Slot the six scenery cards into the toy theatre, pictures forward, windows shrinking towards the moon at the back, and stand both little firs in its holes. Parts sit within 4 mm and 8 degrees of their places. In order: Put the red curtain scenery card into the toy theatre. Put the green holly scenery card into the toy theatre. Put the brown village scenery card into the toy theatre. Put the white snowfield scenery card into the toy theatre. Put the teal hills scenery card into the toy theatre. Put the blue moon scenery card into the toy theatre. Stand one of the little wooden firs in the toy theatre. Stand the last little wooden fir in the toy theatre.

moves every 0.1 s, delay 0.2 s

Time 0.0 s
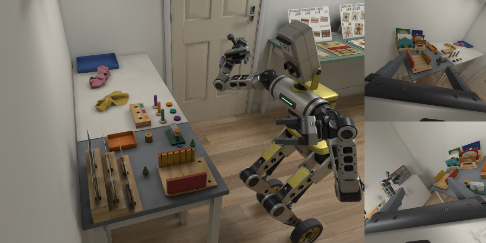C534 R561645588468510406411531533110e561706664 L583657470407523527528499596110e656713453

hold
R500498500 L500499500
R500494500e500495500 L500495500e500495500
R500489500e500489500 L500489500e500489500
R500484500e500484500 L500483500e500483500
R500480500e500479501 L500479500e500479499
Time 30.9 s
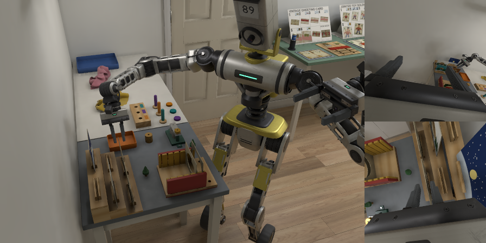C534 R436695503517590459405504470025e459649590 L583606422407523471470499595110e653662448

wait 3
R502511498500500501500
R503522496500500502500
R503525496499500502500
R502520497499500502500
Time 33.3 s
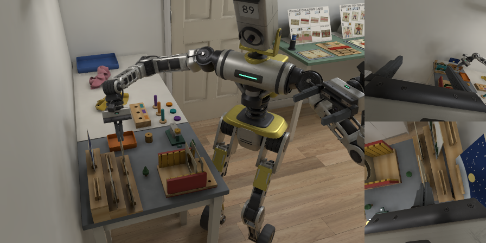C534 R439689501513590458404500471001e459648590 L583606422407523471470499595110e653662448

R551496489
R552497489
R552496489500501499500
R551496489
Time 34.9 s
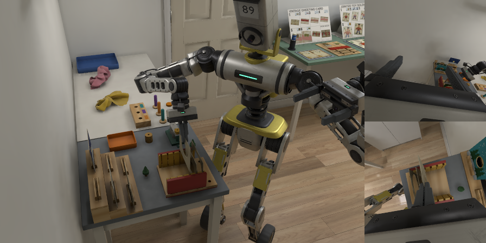C534 R503682487512590458404500474001e459658567 L583606422407523471470499595110e653662448

R499503501
R499507501
R500512501
R500515500
R500520500
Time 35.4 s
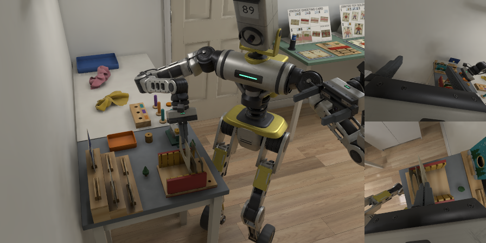C534 R503684487512590458404500473001e459658567 L583606422407523471470499595110e653662448

R500525501
R500528501
R500528500
R500523500
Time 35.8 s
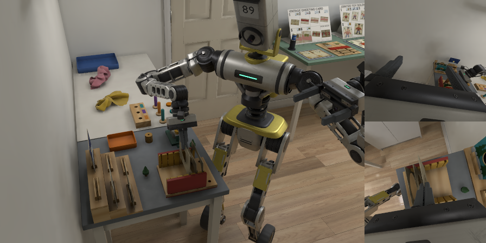C534 R503692487512590458404500473001e460661570 L583606422407523471470499595110e653662448

R500516500500500500515
R500508501
R500502500
R500500500
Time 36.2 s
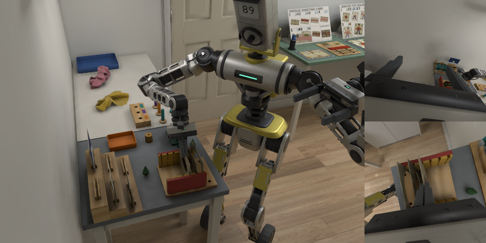C534 R503702487512590458404500473004e462665573 L583606422407523471470499595110e653662448

hold
hold
hold
R500484500
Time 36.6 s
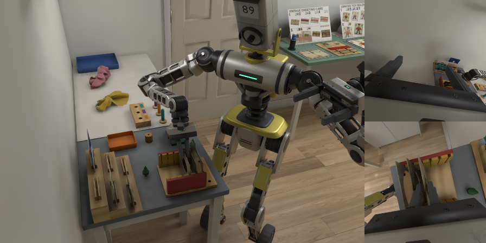C534 R503703488512590458404500473016e462665573 L583606422407523471470499595110e653662448

R496469498
R479472491499500500500
R462483483499500499503
R452489479498499499500
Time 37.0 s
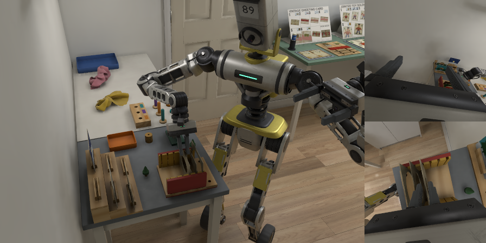C534 R503696487512590458404500474016e461662572 L583606422407523471470499595110e653662448

R451491478498499499500
R451492479498499499500
R451492479498500498500
R451492478498500498500
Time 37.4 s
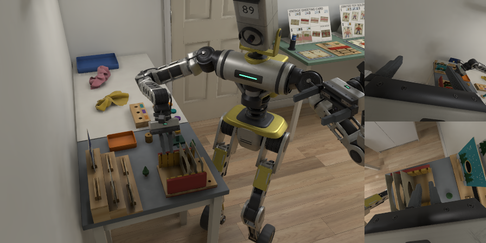C534 R484691479513589456404501473019e459658571 L583606422407523471470499595110e653662448

R451491478498500499503
R451492479498499500500
R451492479498499500500
R452493479498500499500
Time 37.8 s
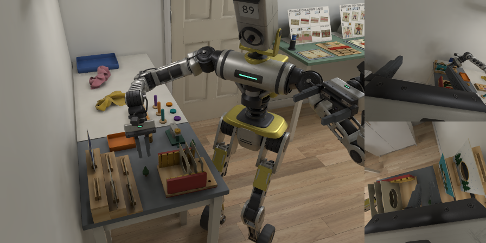C534 R463687470516587454404503472022e459656565 L583606422407523471470499595110e653662448

R455493480498500499500
R462496483
R470500486499500500503
R481506492
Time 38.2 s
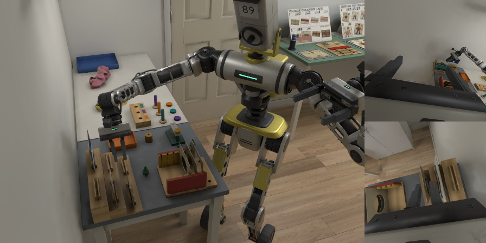C534 R443684461519585451405504470022e459652553 L583606422407523471470499595110e653662448

R492509497
R498507500
hold
hold
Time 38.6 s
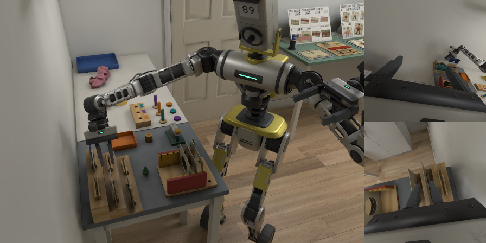C534 R434685457519585451405504470025e461650545 L583606422407523471470499595110e653662448

hold
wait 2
R502511497499500501500
R505522495499500502500
R506525495499500503500
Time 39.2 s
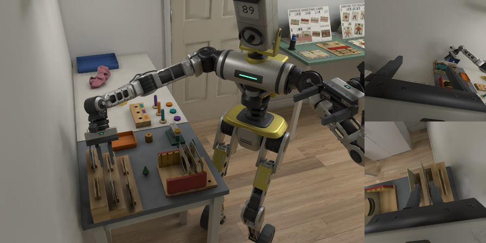C534 R434686457519585451405504470025e461650545 L583606422407523471470499595110e653662448

R505520495
R502512498
hold
R500500500
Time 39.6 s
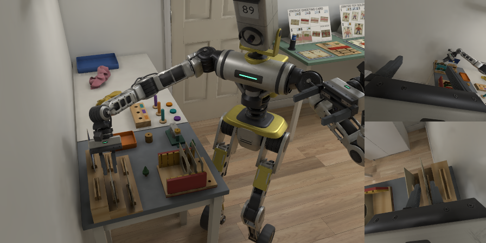C534 R436695455516585449404500470025e462655546 L583606422407523471470499595110e653662448

R500500500500500501475
hold
R500500500500500500500
hold
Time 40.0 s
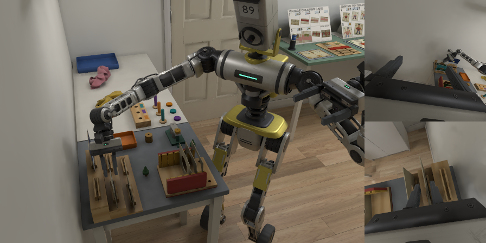C534 R436696455515585449404500470013e463655546 L583606422407523471470499595110e653662448

hold
hold
R500490500
R500478500
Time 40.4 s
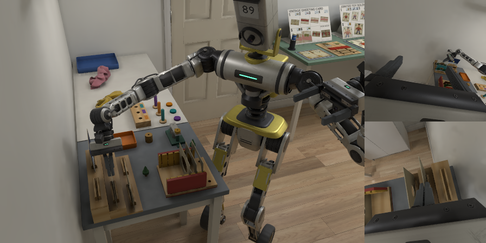C534 R436696455516585450405500470001e463655545 L583606422407523471470499595110e653662448

R500467500
R500461500
R504455502
R512453506
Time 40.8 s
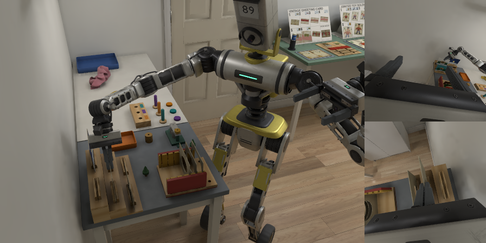C534 R436686455516585449404500470001e461652546 L583606422407523471470499595110e653662448

R527468514
R541488521500501500500
R548503524
R550508525
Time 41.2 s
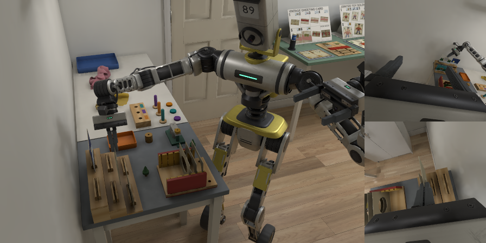C534 R444670459515585449404499471001e459646550 L583606422407523471470499595110e653662448

R551510525500500499500
R551510525
R550510525
R550511524500501499500
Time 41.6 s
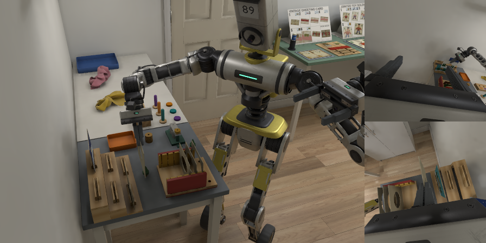C534 R466673470514585449404499472001e457651564 L583606422407523471470499595110e653662448

R549510524
R546510523
R538511519
R529512514501500499500
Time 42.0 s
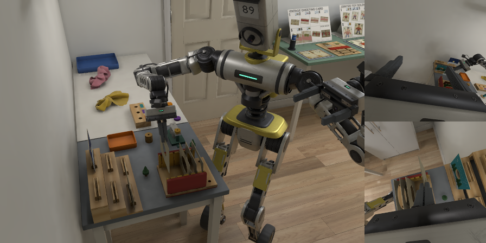C534 R486677480514584448404499473001e457653573 L583606422407523471470499595110e653662448

R516511508
R507510503
hold
R500503500
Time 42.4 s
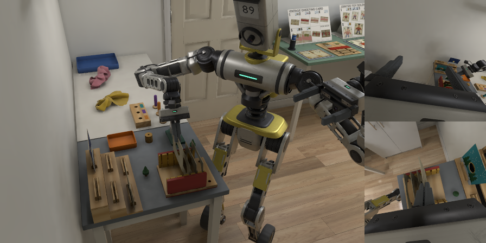C534 R497681485514585449404500474001e458655575 L583606422407523471470499595110e653662448

hold
R500500500
R500500500
R500503501
R500507501500500501500
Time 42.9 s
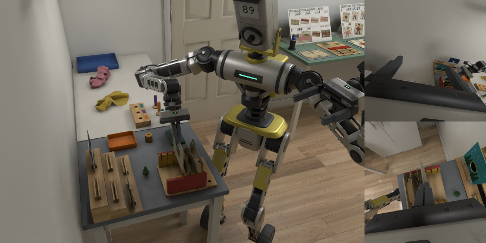C534 R497683485514585449404500473001e458655576 L583606422407523471470499595110e653662448

R500511501
R500515500
R500521500
R500525500
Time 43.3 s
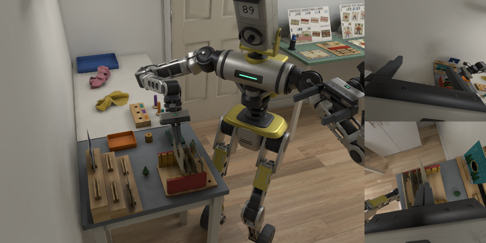C534 R497685486514585449404499473001e459656577 L583606422407523471470499595110e653662448

R500527500
R500527500
R500523501
R500516501500500500515
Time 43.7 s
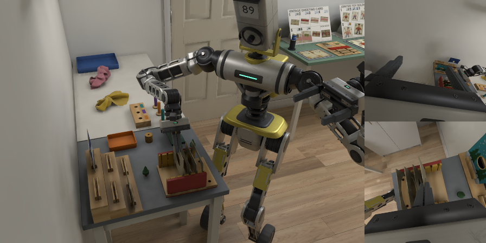C534 R497695486513585449404499473001e460659579 L583606422407523471470499595110e653662448

R500509500
hold
hold
hold
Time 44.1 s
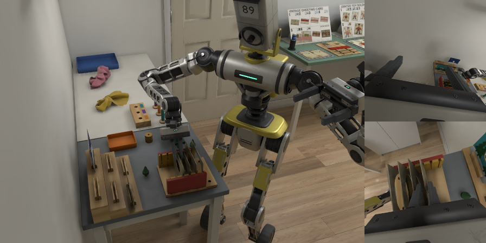C534 R497703486513585449404499473016e461662580 L583606422407523471470499595110e653662448

hold
R499483500
R496469498
R480474490
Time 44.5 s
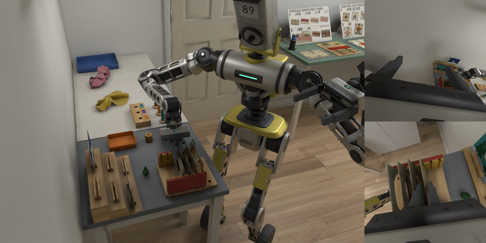C534 R497703486513585449404499473016e461662580 L583606422407523471470499595110e653662448

R462487481501499499504
R452494476
R451496475501499499500
R452496475501499500500
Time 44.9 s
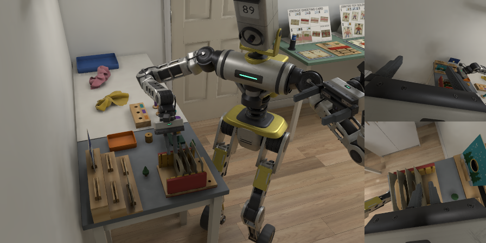C534 R489693481514585449404500473020e460658577 L583606422407523471470499595110e653662448

R452496476501499500503
R453496477501500499500
R455497478501500499500
R461500480501499500500
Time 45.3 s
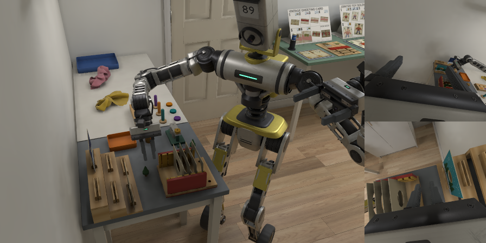C534 R468692471516586451404502471023e459657569 L583606422407523471470499595110e653662448

R470503485
R482507491
R492510497
hold
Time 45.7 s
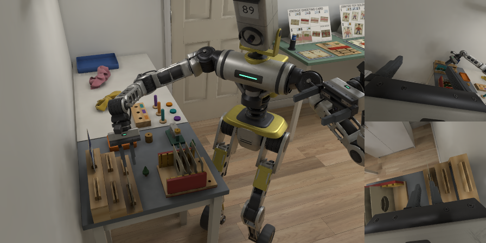C534 R451691462518586453405504470023e460656557 L583606422407523471470499595110e653662448

R500503500
hold
hold
R502511498500500501500
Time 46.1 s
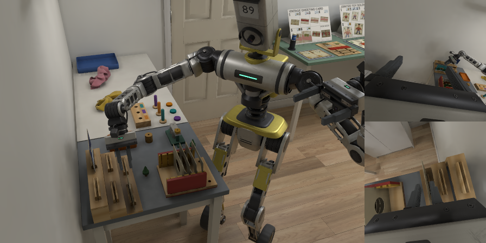C534 R449694461518586453405503470023e460657556 L583606422407523471470499595110e653662448

R503521496500500502500
R504524495500500502500
R504520495
R503512497
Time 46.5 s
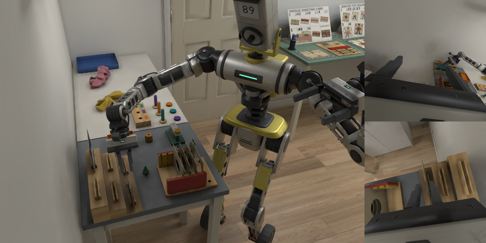C534 R450698461516587453405502470023e461658556 L583606422407523471470499595110e653662448

hold
hold
R500500500500500501477
hold
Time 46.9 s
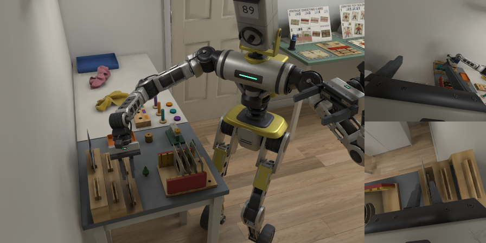C534 R451704459515587452405501470023e462660555 L583606422407523471470499595110e653662448

hold
hold
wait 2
R500490500
R501480501
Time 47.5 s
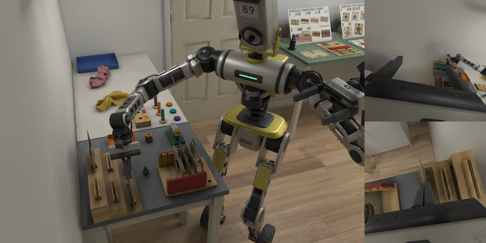C534 R451704459515587452405500470001e462660555 L583606422407523471470499595110e653662448

R505473503
R511474507
R523475514500501500500
R535478521
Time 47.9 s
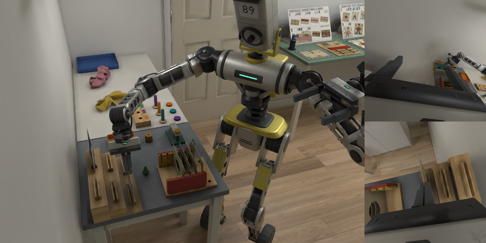C534 R452697460514587452405500470001e461658556 L583606422407523471470499595110e653662448

R541480525500501499500
R541480525500501499500
R541479525
R541480525501501499500
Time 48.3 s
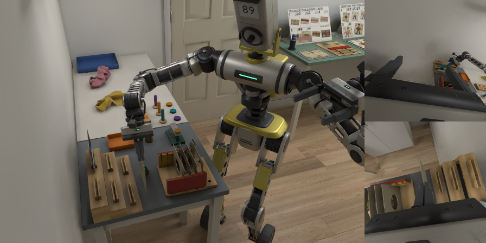C534 R465687468514587452404499472001e458655565 L583606422407523471470499595110e653662448

R539482524
R535486522500501500500
R527498516
R517510510
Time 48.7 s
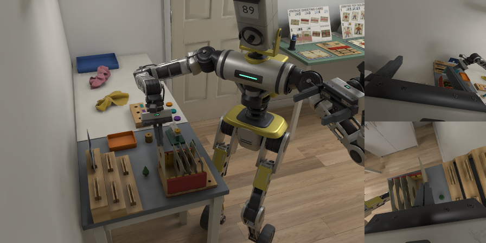C534 R482678478513587452404500473001e457653571 L583606422407523471470499595110e653662448

R508514505
R503510502
R501505500
hold
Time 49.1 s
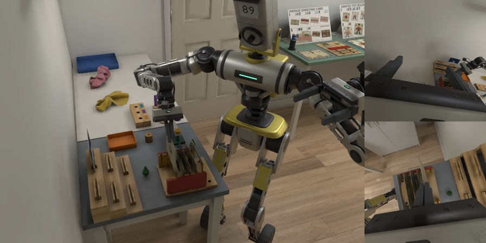C534 R490680484512587452403499474001e458653574 L583606422407523471470499595110e653662448

hold
hold
R500503500
R500506499
R500509499
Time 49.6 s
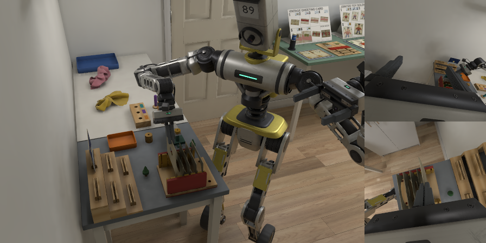C534 R490682484513587452403500474001e458654575 L583606422407523471470499595110e653662448

R500510500
R500512500
R500515500
R500521500
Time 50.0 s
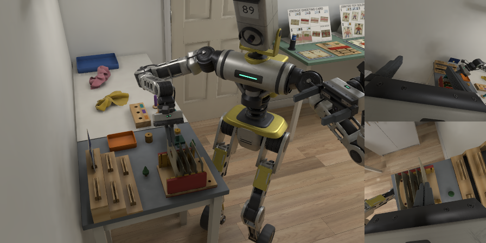C534 R490685483513587452403500474001e458655575 L583606422407523471470499595110e653662448

R500526500
R500525500
R500521500
R500517500
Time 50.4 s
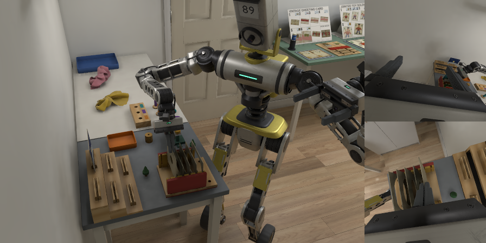C534 R490694483513587452403500474001e459658577 L583606422407523471470499595110e653662448

R500513500500500500515
R500507500
hold
hold
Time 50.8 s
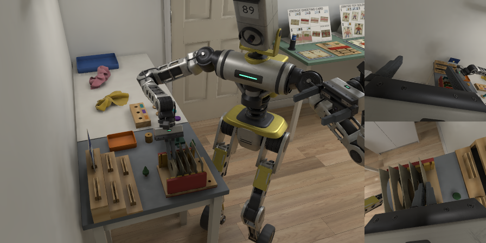C534 R490702483513587452403500474016e461660578 L583606422407523471470499595110e653662448

hold
hold
R500484500e496491498
R496470501
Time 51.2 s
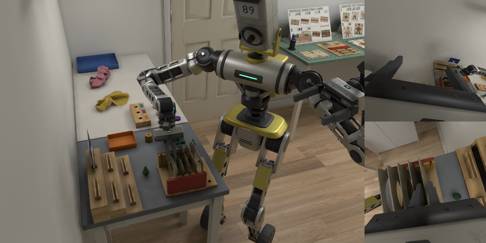C534 R490702483513587452403500474016e461661578 L583606422407523471470499595110e653662448

R479471503
R461479505500500499503
R451485506
R449487506500499499500
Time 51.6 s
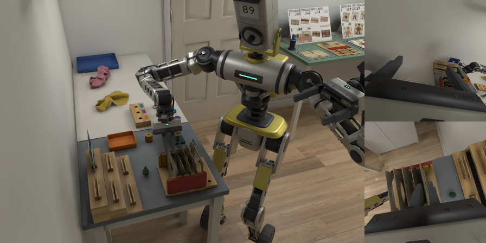C534 R487693484513587452404499474016e459656579 L583606422407523471470499595110e653662448

R449487507500499499500
R449487507499499499500
R448488507499500499500
R449488506500500499500
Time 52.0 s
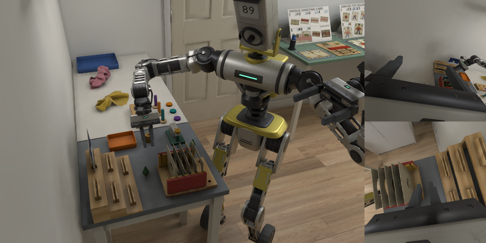C534 R466687486515586452404501473019e458650584 L583606422407523471470499595110e653662448

R449488506500499499503
R449488506
R449488507
R449488507500500499500
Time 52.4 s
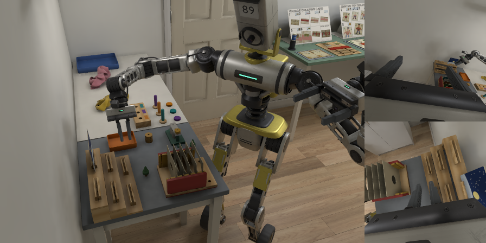C534 R443681489517586451404503472022e457648583 L583606422407523471470499595110e653662448

R450488506
R453490506500500500500
R460494505500500500503
R468498504500500500500
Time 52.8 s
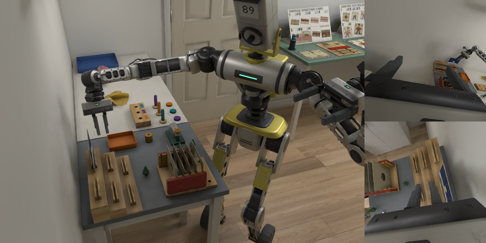C534 R421676492519585451404505471022e456646573 L583606422407523471470499595110e653662448

R481504502
R492508501
R497507501
hold
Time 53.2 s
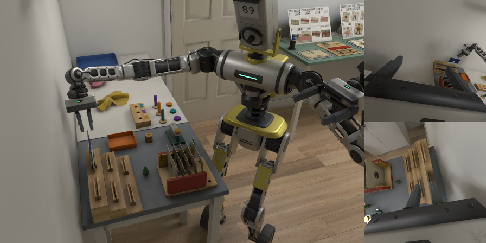C534 R408675494520584450405505470025e455641562 L583606422407523471470499595110e653662448

hold
hold
R502511498500500501500
R504522496499500503500
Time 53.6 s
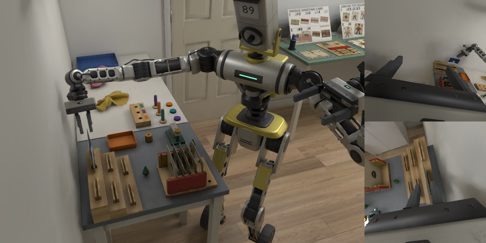C534 R407676494519585451404505471025e455642562 L583606422407523471470499595110e653662448

R504525495499500503500
R504520496499500502500
R503511497
hold
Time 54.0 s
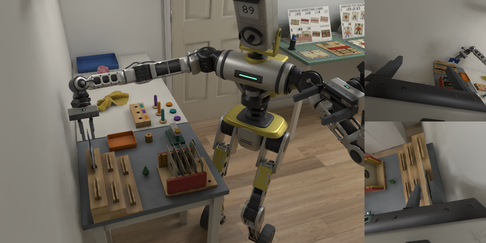C534 R409685493516585450404501471025e456646564 L583606422407523471470499595110e653662448

hold
R500500500500500501475
hold
R500500500500500500500
hold
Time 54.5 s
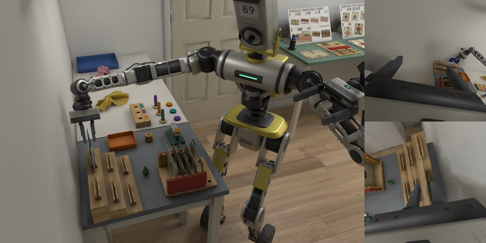C534 R409686492516585450404500471013e456647566 L583606422407523471470499595110e653662448

hold
hold
R500490500
R501481500
R507477499
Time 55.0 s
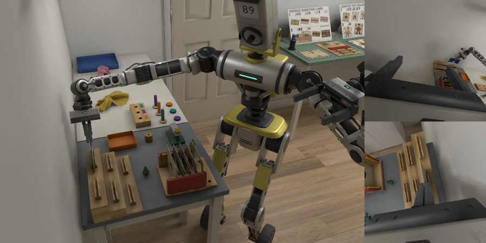C534 R409686492515585450404500471001e456647566 L583606422407523471470499595110e653662448

R515479498
R530487496
R544496494
R552501493
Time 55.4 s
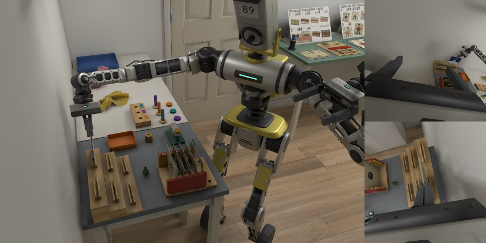C534 R412678492515585450404500471001e456645568 L583606422407523471470499595110e653662448

R553501493500501500500
R552501492
R552501492
R552501492500500499500
